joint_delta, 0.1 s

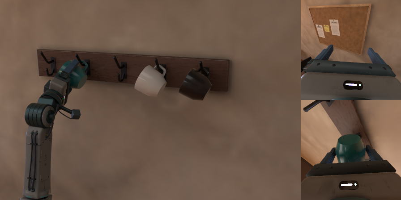R joints 72 1 96 1 -54 -64, 754 -249 1637, 91 -1 41, 37 42 -83, 93. L joints 68 107 129 -106 83 45, 326 518 1610, 91 41 -7, 41 -91 -5, 110. Torso joints 815. Camera -342 -954 1917, 89 35 -28, 36 -93 -1

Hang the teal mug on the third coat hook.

R500499500500499499479
